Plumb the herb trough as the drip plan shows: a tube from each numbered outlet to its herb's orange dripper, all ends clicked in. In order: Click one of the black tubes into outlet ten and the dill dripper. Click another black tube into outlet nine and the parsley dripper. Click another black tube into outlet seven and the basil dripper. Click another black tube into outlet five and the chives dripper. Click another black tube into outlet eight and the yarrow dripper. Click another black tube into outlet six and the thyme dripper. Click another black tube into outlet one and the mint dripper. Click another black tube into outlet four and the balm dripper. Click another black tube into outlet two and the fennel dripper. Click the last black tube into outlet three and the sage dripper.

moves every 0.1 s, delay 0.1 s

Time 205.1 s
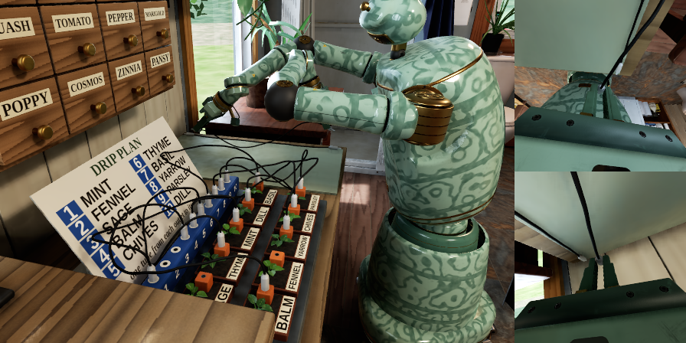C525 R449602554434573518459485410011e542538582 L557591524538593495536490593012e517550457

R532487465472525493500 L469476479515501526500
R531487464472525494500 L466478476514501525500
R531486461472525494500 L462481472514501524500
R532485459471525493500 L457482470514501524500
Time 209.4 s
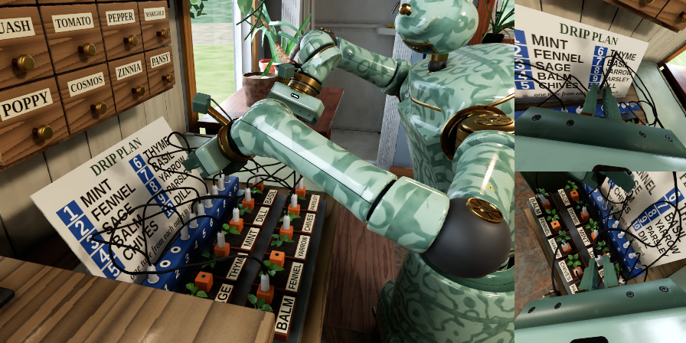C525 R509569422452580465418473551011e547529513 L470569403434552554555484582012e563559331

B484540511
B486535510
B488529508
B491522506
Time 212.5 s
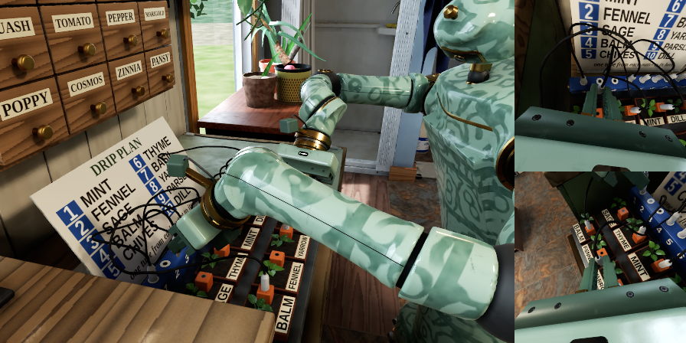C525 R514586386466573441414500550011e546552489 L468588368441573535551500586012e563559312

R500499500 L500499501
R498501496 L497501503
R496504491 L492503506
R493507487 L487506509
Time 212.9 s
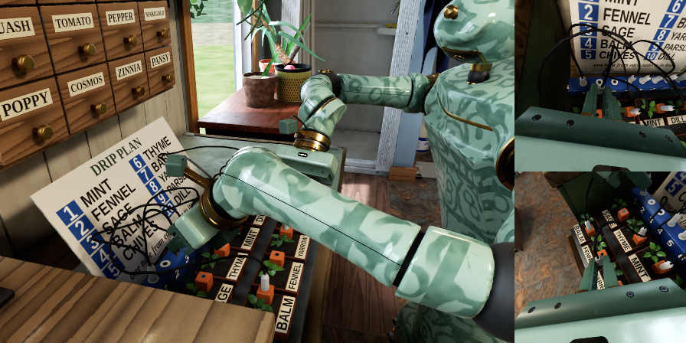C525 R513587384466573441414500550011e546552487 L467588369441573535551500586012e561559313

R492508485 L485508510
R493510487 L487509508
R496510491 L492508505
R498509496 L496507503
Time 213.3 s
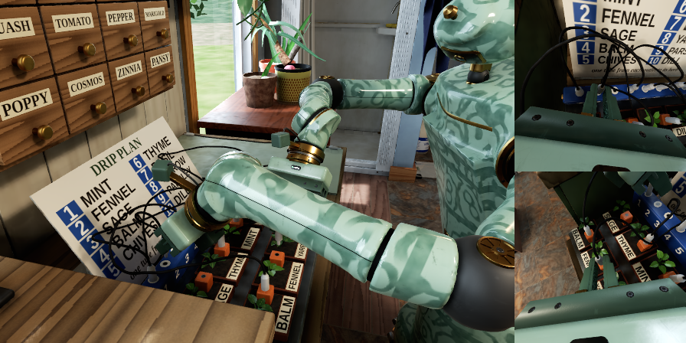C525 R510591379466573441414500550011e546554482 L461592372441573535551500586012e558560317

R500507499 L499506502
L501504500
hold
hold
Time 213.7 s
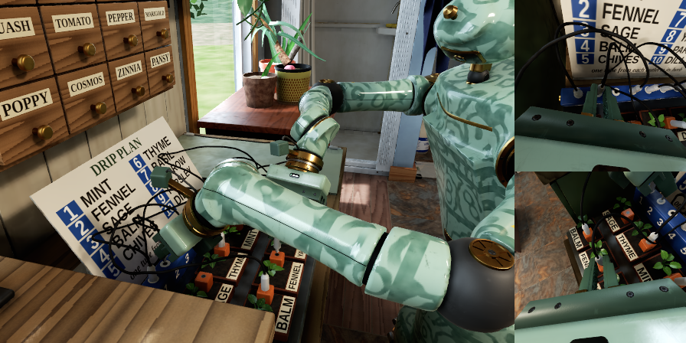C525 R510593378466573441414500550011e546556481 L461595373441573535551500586012e557562318

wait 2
R500500500 L500499500
R500502500 L500500501
R501504500 L500502501
R501504500 L500504500
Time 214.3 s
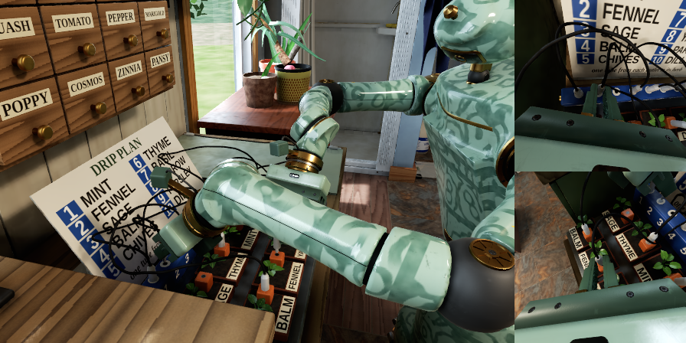C525 R509594378466573441414500550011e546557481 L461595373441573535551500586012e557562318

R501505501 L500505499
R500505501 L501505500
R500506500 L500506500
R500507500 L500508500
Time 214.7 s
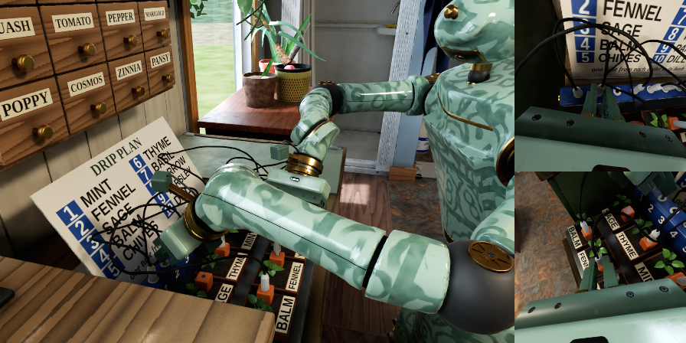C525 R509596378465573441414500550011e546558481 L461596373441573535551500586012e557563318

R500509500 L500509500
R500509500 L500509500
R500511500 L500511500
R500512500 L500513500500500498500
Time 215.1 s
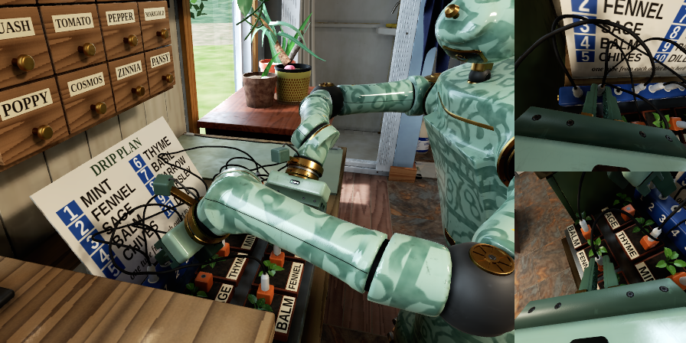C525 R510597378465572440414500550011e546559481 L461598373440572535551501586012e557564318

R500514500 L500514500
L500512500
hold
hold
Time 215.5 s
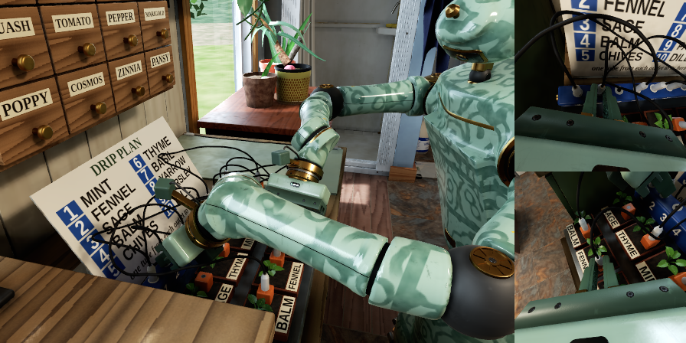C525 R509598378464571440414499550011e546560482 L461599373440571535551501586012e557565318

R500506500 L500505500
R500502500 L500501500
R500499500 L500498500
R500498500 L500497500
hold
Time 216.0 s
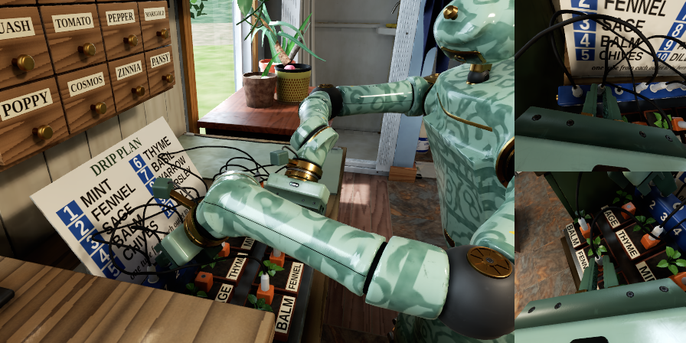C525 R509598378466573441414500550011e546559481 L461599373441573535551500586012e557564318

hold
R501498500500500500510 L500497500500500501510
L500497500500500501509
R501498500 L501498500
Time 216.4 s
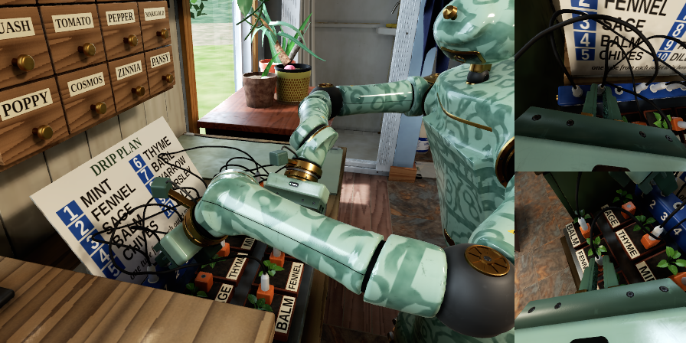C525 R509597378466573441414500550021e546559481 L460598373441573535551500586022e557563318

L501500500
R501495502 L503495499
R504486505 L506486497
R507474509500500501500 L511474496
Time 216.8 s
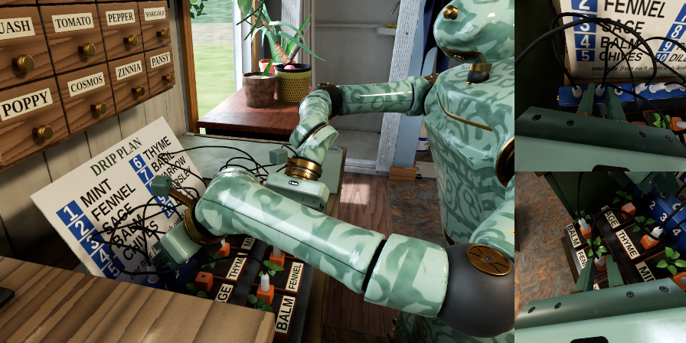C525 R509596379466573441414500550021e546557482 L461597372441573535551500586021e558562317

R511463514501499501500 L517463496
R517457517505495503500 L525457498500500499500
R524457520511490506500 L533457502e514477487
R527464519514488507500 L537464506499500498500
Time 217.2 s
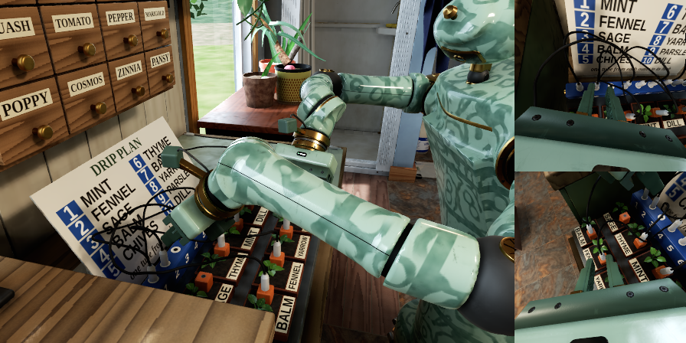C525 R514583384466574442412497548021e546549486 L467583371441573535551500586021e561557314

R528474517512489505500 L537474509
R524485513509492503500 L530486509
R518493509505495502500 L522493508
R512497505503497501500 L514496506
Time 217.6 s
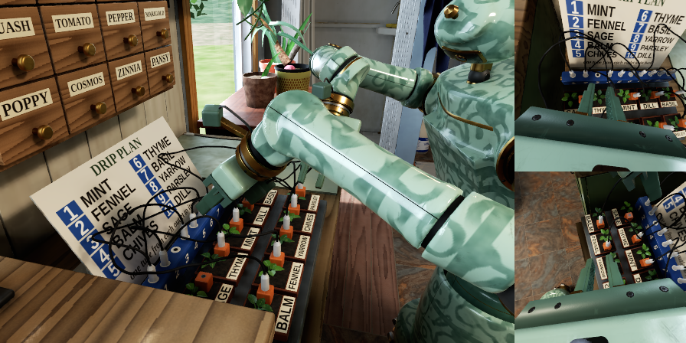C525 R525571391467580450407483533021e549535490 L482572373442574534550500586021e567551309

hold
L502499500
L501500500
R501499500
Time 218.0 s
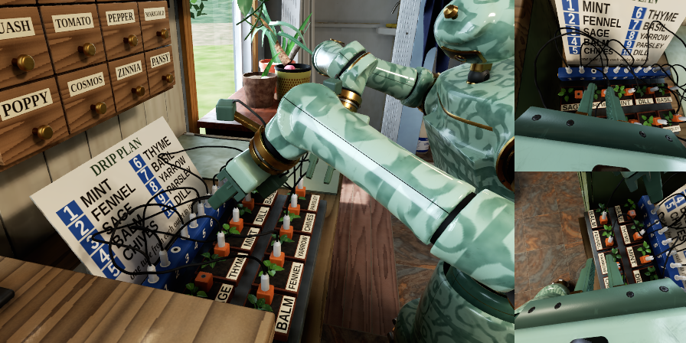C525 R528570392468581451407481530021e549533491 L485571374442574534550500586021e568551308

B500499500
B502493498
B505485495
B508477493
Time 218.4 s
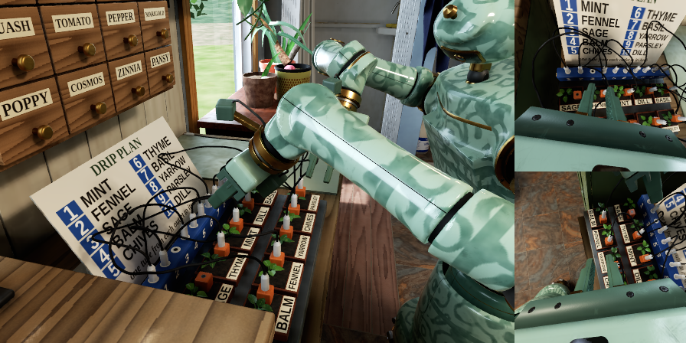C525 R527570394468581452407481530021e549533492 L485571377442574534551499586021e568551309

B510471491
B512465489
B514458487
B515454486
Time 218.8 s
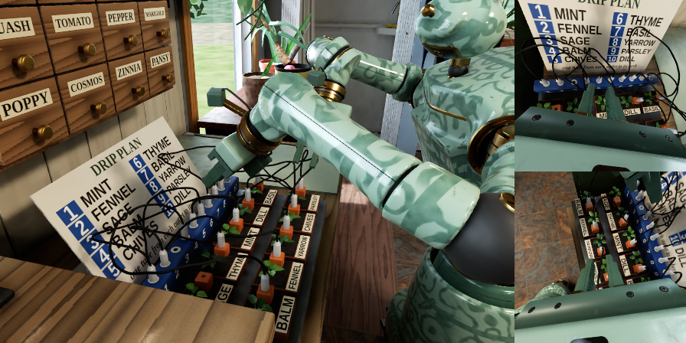C525 R523570411467581453408481533021e548533507 L480571395443574536553500585021e561551324

B516451485
B516449484
B517448484
B517450484
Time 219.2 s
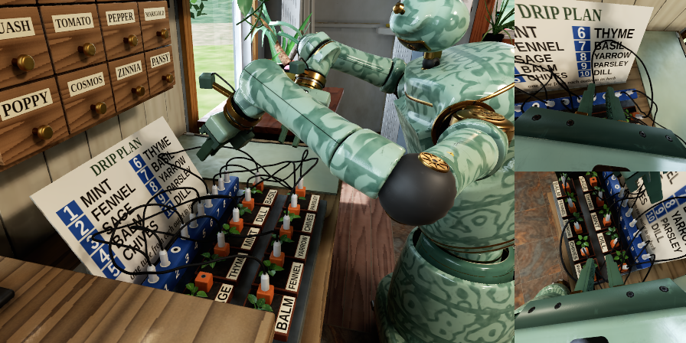C525 R517570439465581454409482537021e546533533 L473571425445574538557500582021e552551349

B516452485
B514456487
B513460488
B511466489
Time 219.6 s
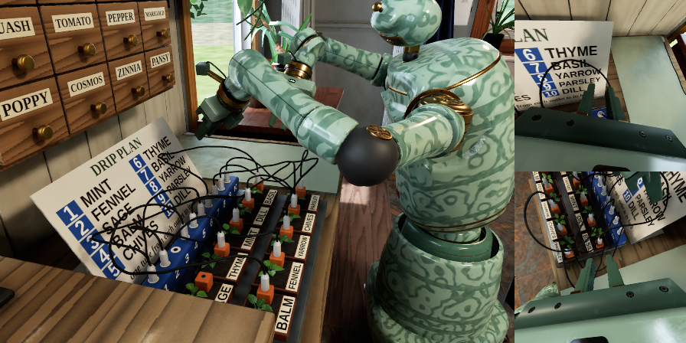C525 R513570466463581455411482541021e546533558 L468571453447574541560500580021e543551374

B509473492
B507480494
B504488496
hold
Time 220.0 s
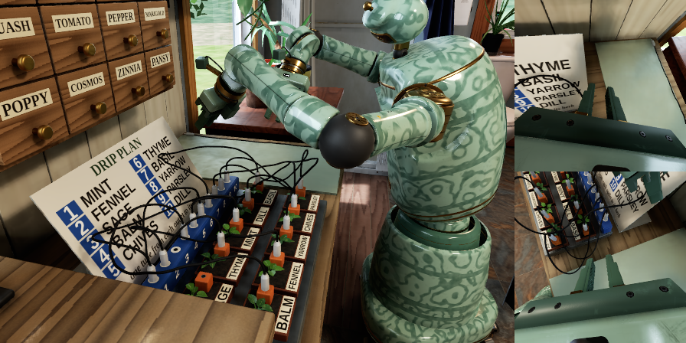C525 R511570481462581456412482543021e546533575 L466571469448574542562500578021e538551391

hold
hold
hold
R496505510 L513501507
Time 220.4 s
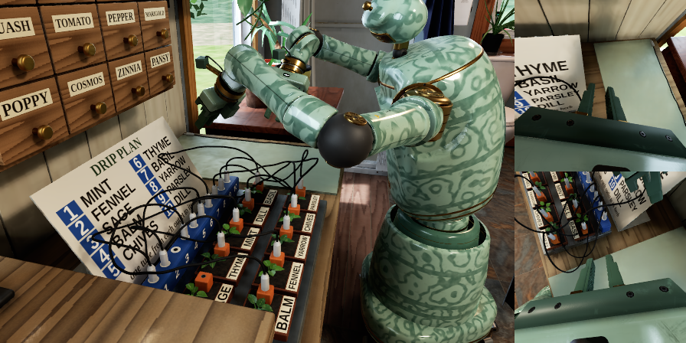C525 R511570480462581456412482543021e546533575 L466571469448574542562500578021e538551391

R490511521502498501500 L527503513
R484518534505495502500 L542505521499500499500
R479523542509493503500 L552507526499500498500
R476524547512490504500 L557508530497499495500
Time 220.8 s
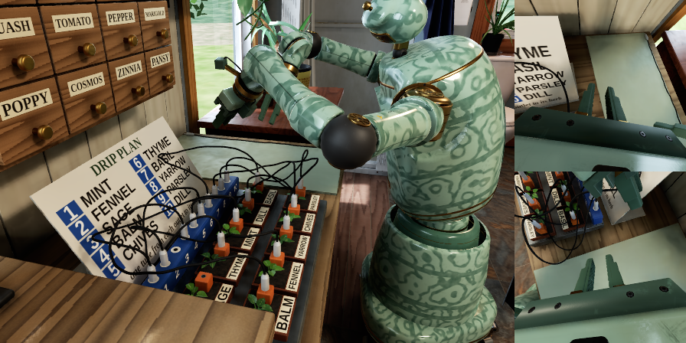C525 R506576491462583458410478538021e547536581 L479573475448575541562500578021e540551390

R473524550515487505500 L560508532496498492500
R471523551517485506500 L560509534495498489500
R469522550520483507500 L560510534494498487500e475482535
R467521551523481509500 L560510535492498484500e472478545
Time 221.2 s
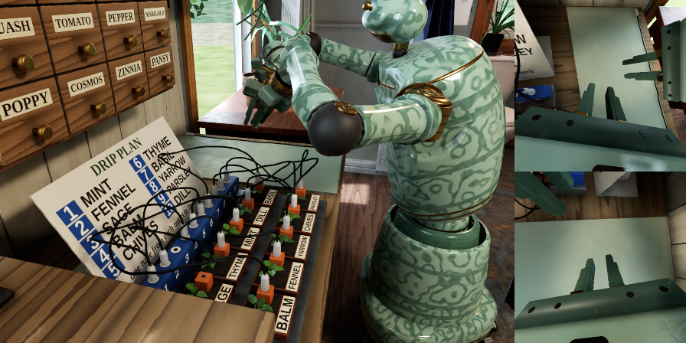C525 R494586512463588470407466513021e549538591 L504576488456582536560497580021e535548396

R466519550525479509500 L559510536491497482500
R466516548527477509500 L555510536490497481500
R465514545528476510500 L552510535490497480500
R466511542528476511500 L548510533490496479500
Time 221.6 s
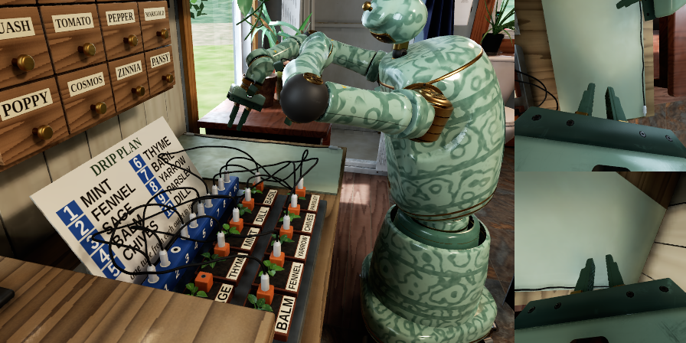C525 R480595533459591491414458470021e550537592 L528581503476595522555494584021e524540417

R467509539528476511500 L544510532490496479500
R467507536528476510500 L540510531490496478500
R466505534528477510500 L537510530489496477500
R465504533528477510500 L535512530488496475500
